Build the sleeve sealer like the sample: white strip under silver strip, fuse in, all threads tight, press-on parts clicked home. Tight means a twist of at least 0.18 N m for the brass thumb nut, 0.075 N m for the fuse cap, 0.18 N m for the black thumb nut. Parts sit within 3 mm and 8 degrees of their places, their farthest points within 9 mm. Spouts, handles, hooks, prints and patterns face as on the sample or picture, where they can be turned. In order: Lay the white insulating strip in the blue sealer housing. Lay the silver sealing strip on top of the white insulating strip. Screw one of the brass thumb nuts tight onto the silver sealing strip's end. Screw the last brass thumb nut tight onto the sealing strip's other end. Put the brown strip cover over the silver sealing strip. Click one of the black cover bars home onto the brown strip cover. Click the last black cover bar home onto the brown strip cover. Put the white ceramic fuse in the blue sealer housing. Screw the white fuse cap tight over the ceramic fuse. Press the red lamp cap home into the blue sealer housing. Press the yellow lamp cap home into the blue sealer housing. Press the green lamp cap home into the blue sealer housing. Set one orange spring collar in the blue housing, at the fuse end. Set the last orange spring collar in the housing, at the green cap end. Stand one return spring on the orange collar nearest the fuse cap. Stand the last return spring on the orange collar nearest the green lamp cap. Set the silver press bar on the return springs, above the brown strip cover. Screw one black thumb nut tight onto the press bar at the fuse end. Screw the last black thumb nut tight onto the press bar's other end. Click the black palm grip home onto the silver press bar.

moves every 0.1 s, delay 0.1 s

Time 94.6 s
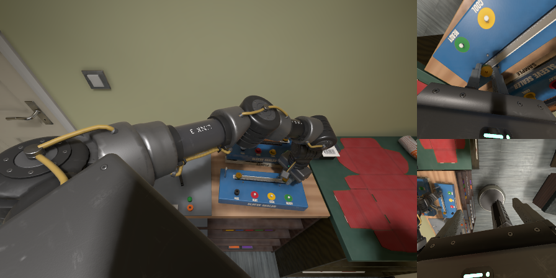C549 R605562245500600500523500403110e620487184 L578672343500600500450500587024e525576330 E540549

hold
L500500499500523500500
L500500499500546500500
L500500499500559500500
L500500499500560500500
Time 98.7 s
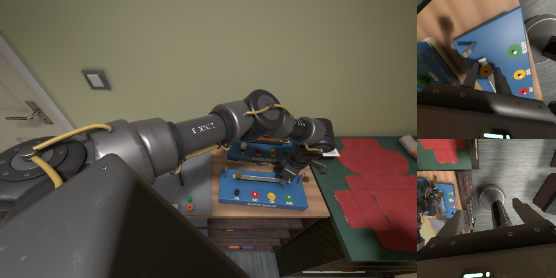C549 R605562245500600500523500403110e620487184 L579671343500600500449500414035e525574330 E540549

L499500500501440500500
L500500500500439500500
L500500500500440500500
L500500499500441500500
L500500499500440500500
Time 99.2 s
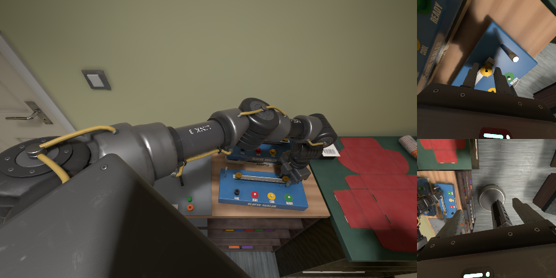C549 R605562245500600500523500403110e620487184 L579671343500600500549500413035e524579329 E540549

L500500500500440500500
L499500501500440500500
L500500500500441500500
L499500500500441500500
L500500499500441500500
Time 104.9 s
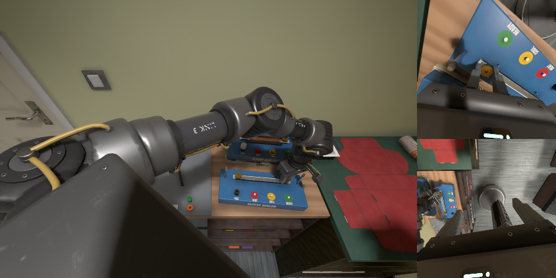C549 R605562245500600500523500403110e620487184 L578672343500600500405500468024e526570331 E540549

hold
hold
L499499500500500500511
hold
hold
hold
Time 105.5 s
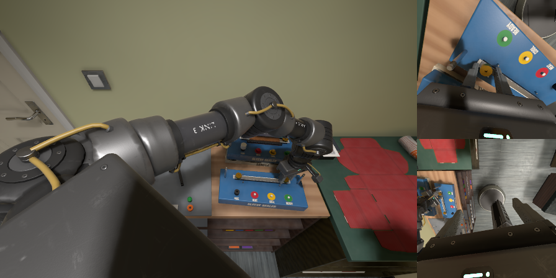C549 R605562245500600500523500403110e621487184 L578672343500600500405500469035e526570331 E540549

L500500500500487500500
L501500500500465500500
L500501500500448500500
L500500500500441500500
L499500500500440500500
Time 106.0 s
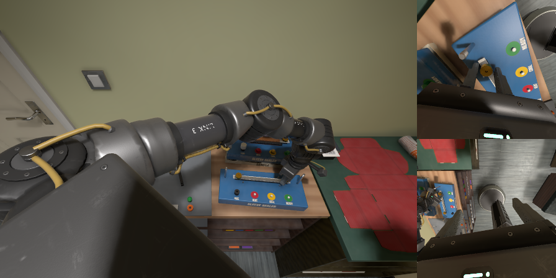C549 R605562245500600500523500403110e621487184 L578672343500600500441500419035e525574331 E540549

L500499500500440500500
L500500500500441500500
L500500500500441500500
L500501499500440500500
L500500500500440500500
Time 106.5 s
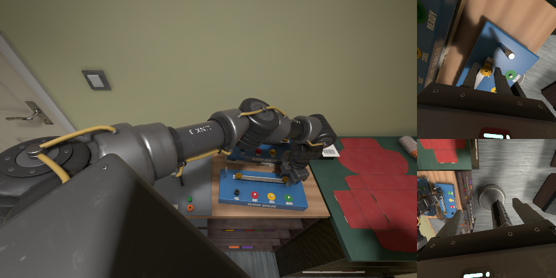C549 R605562245500600500523500403110e621487184 L579672343500600500540500408035e524579329 E540549

L499500500500440500500
L500499500500440500500
L500500500500440500500
L500500499500440500500
L500500500500440500500
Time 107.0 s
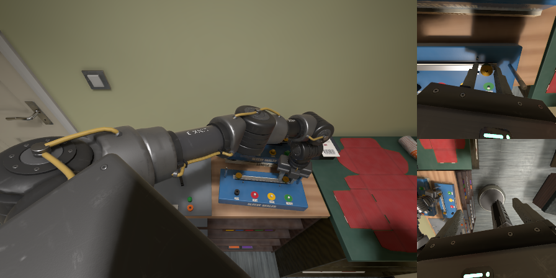C549 R605562245500600500523500403110e621487184 L579672343500600500599500489035e524582328 E540549

L500500500500441500500
L500500500500440500500
L499500500500440500500
L499500500500440500500
L500500500500440500500
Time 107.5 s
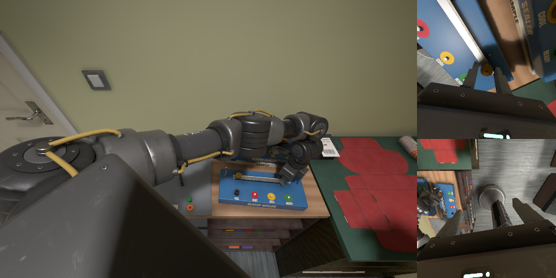C549 R605562245500600500523500403110e621487184 L578672343500600500560500580035e523585328 E540549

L500500500500440500500
L500500499500440500500
L500500500500441500500
L500499500500440499500
L500500500500439499500
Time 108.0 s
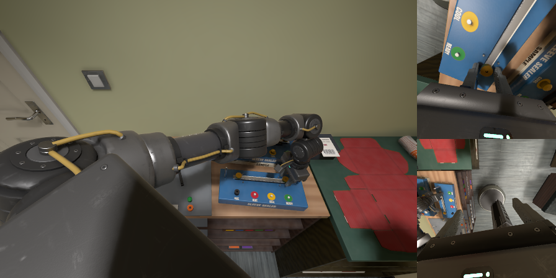C549 R605562245500600500523500403110e621487184 L579672343500600500462500592035e522587328 E540549

L499500500500439500500
L499500500500452500500
L500500500500475500500
L500501500
hold
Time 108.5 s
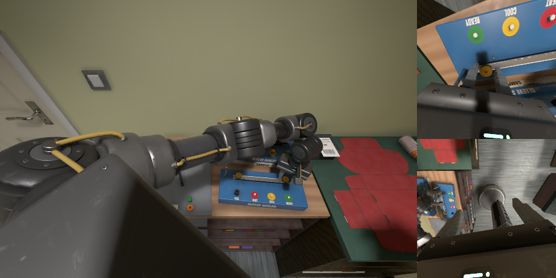C549 R605562245500600500523500403110e621487184 L578672343500600500413500550035e521589328 E540549

hold
L500500500500501500487
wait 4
L500500500500500500496
hold
hold
L500500500500523500500
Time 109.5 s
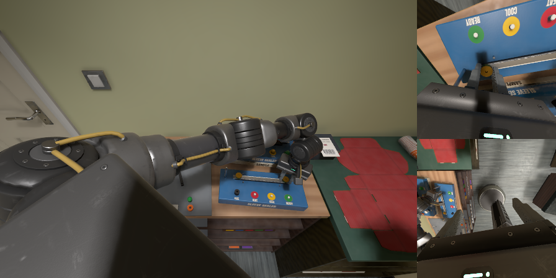C549 R605562245500600500523500403110e621487184 L579672343500600500414500551025e521589328 E540549

L500500500500546500500
L500500500500559500500
L500500500500560500500
L500500500500560500500
L500500500500560500500
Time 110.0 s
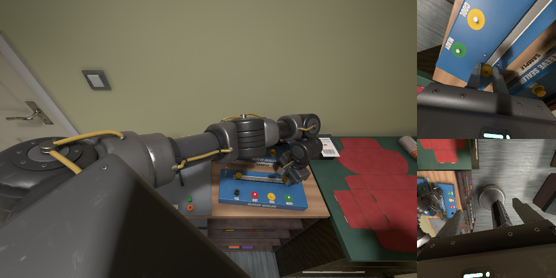C549 R605562245500600500523500403110e621487184 L579672343500600500488500599025e522587328 E540549

L500500500500560500500
L500500500500560500500
L500500499500560500500
L500500499500560500500
L500499499501560500500
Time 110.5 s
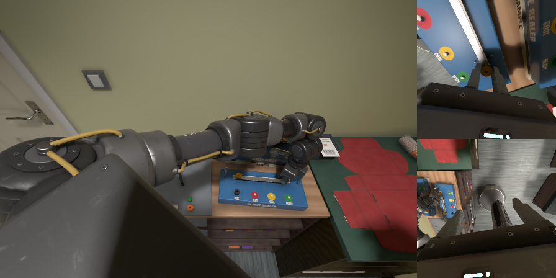C549 R605562245500600500523500403110e621487184 L578672343500600500586500551025e523584328 E540549

L500499499501560500500
L500499499500560500500
L500499499500560500500
L499499499500560500500
L499499499500560500500
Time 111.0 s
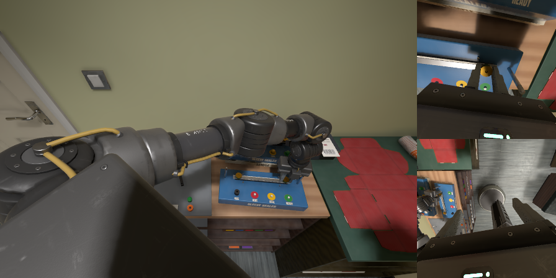C549 R605562245500600500523500403110e620487184 L579672343500600500592500461025e524582328 E540549

L499499499500560500500
L499499499500560500500
L499499499501561500500e502490504
L499499499501561500500
L499499499500561500500
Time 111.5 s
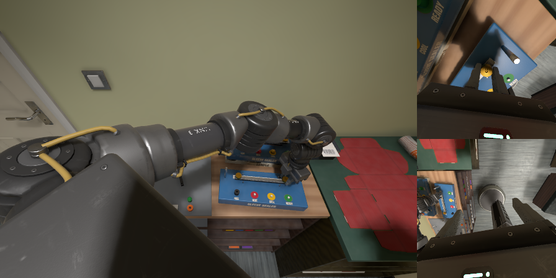C549 R605562245500600500523500403110e621487184 L579672343501600500512500401025e524578329 E540549

L499499499500560501500
L499499500500560501500
L499499500500560500500
L499499500500560500500
L499499500500555500500
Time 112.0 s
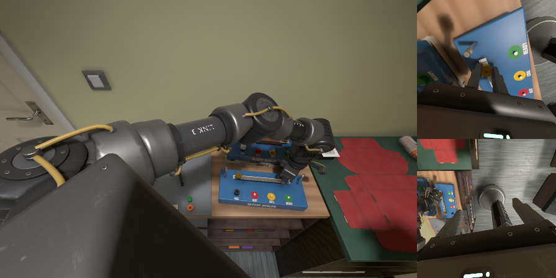C549 R605563245500600500523500403110e621487184 L579672343500600500420500440024e525573330 E540549

L499499500501536500500
hold
hold
hold
L499499500500500500511
hold
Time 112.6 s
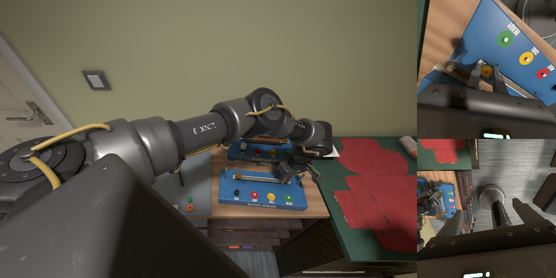C549 R605563245500600500523500403110e621487184 L578672343500600500405500469029e526571331 E540549

hold
hold
L500500500500487500500
L500500500500465500500
L500500500500448500500
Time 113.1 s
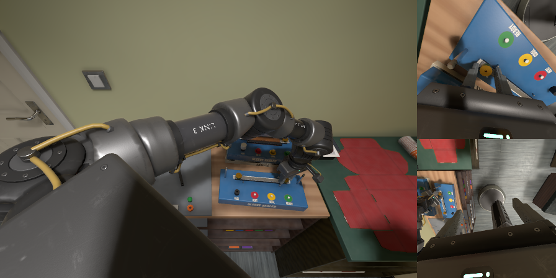C549 R605563245500600500523500403110e621487184 L578672343500600500419500442035e526572331 E540549

L500500500500440500500
L500500500500440500500
L500500500500441500500
L500500500500440500500
L500500500500440499500
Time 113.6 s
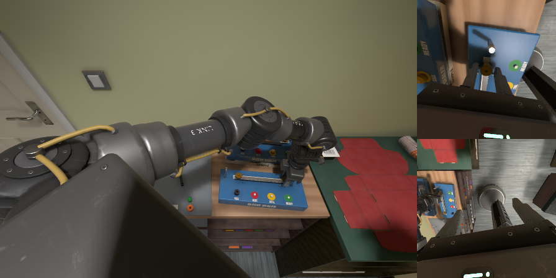C549 R605562245500600500523500403110e621487184 L579672343500600500499500400035e525577329 E540549

L500500500500440499500
L499500501500440500500
L499500500500440500500
L500500499500440500500
L500500499500440500500
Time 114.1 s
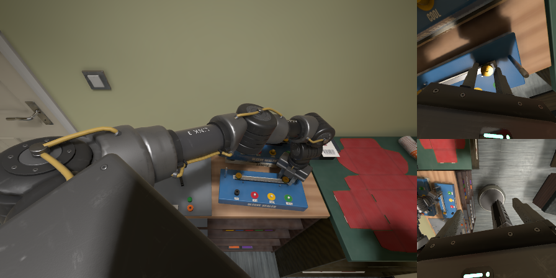C549 R605562245500600500523500403110e621487184 L578672343500600500586500449035e524581329 E540549

L500500500500440500500
L500500500500440500500
L500500500500441500500
L500499500500441500500
L500500500500440500500
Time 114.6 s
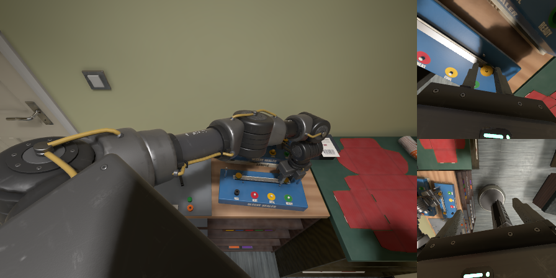C549 R605562245500600500523500403110e621487184 L579672343500600500587500548035e524584327 E540549

L499500500500440500500
L500500500500440500500
L500500500500439500500
L500500499500440500500
L499500500500441500500
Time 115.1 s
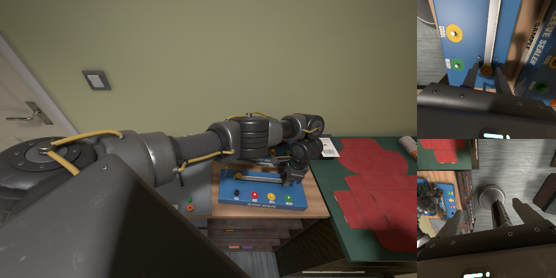C549 R605562245500600500523500403110e621487184 L579672343500600500502500600035e523586327 E540549

L500500501500440499500
L500500500500440499500
L500500500500440500500
L500500500500453500500
L500500500500475500500
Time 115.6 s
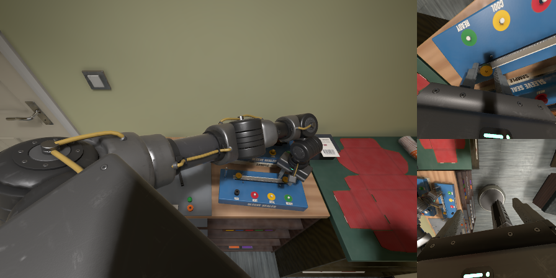C549 R605562245500600500523500403110e621487184 L579672343500600500417500556035e521589328 E540549

L500500500500492500500
L500500500
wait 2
L499500500500501500487
hold
L500500500500500500500
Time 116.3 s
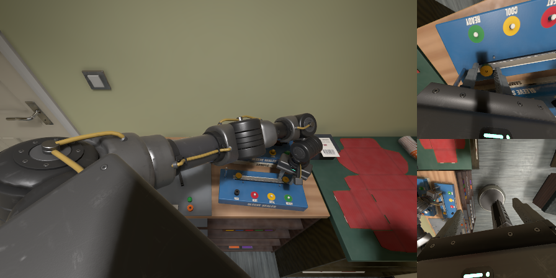C549 R605562245500600500523500403110e621487184 L578672343500600500414500551035e521589328 E540549

hold
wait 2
L500500500500500500497
hold
hold
L500500500500523500500
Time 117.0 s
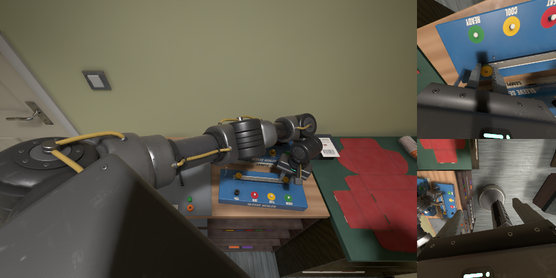C549 R605562245500600500523500403110e621487184 L579672343500600500415500553025e521589328 E540549

L500500500500546500500
L500500500500558500500
L500500500500560500500
L500500500500561500500
L500500500500560500500
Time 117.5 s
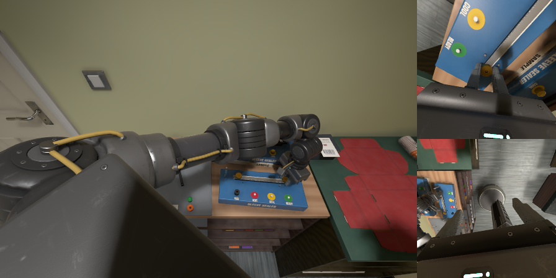C549 R605562245500600500523500403110e621487184 L579672343500600500489500599025e522587328 E540549

L500500500500560500500
L500500500500560500500
L500500500500560500500
L500500500500560500500
L500499500500560500500
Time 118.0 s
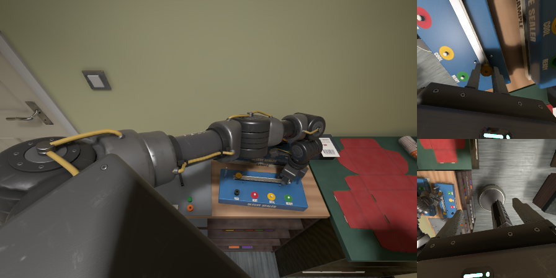C549 R605562245500600500523500403110e621487184 L579672343500600500580500560025e524584327 E540549

L500499500501561500500
L500499499501560500500
L500499499500560500500
L499499499500560500500
L499499499500560500500
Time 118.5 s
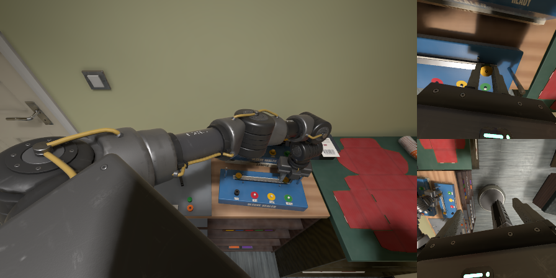C549 R605562245500600500523500403110e621487184 L579672343500600500592500461025e524582327 E540549

L499499499500560500500
L499499499500558500500e502492504
L499499499500545500500
L499499500500531500500
L499499500500522500500
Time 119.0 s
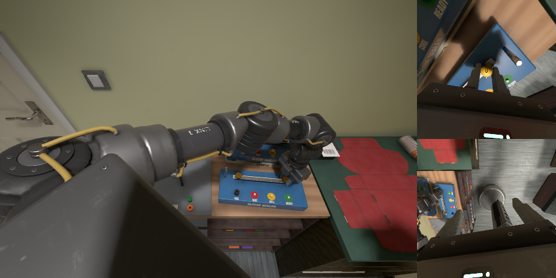C549 R605562245500600500523500403110e620487184 L578672343500600500531500405025e524579329 E540549

L499499500500520500500
L499499500500519500500
L499499500500519500500
L499499500501515500500
L499499500501512500500
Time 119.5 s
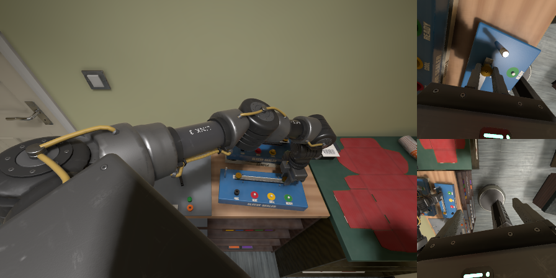C549 R605562245500600500523500403110e620487184 L579672343500600500499500400025e524578330 E540549

L499499500500510500500
L499499500500510500500
L499499500500509500500
L499499500500509501500
L499499500500509501500
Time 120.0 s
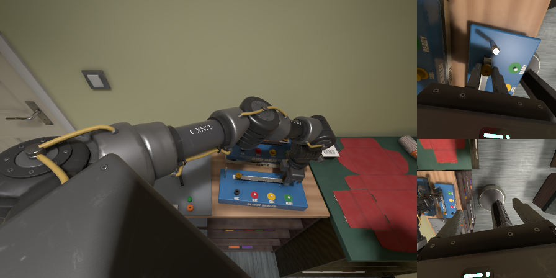C549 R605562245500600500523500403110e620487184 L579672343500600500481500402025e525577330 E540549

L499499500500510500500
L500500500500498500500
hold
hold
L499500500500500500500
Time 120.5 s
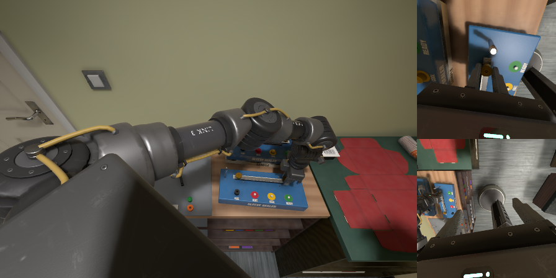C549 R605562245500600500523500403110e621487184 L579672343500600500481500402025e526577329 E540549

hold
L499500500500501500493
L499500500500505500500
L500500500500510500500
L500500500500513500500
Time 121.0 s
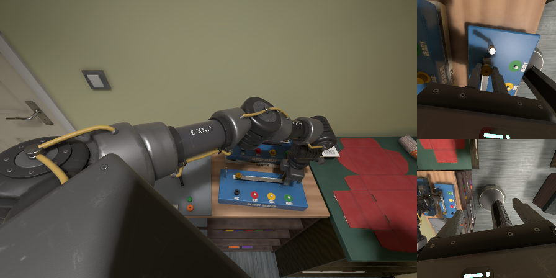C549 R605562245500600500523500403110e621487184 L579672343500600500475500403024e525577329 E540549

L500500500500512500500
L500500500500508500500
L500500500500504500500
hold
hold
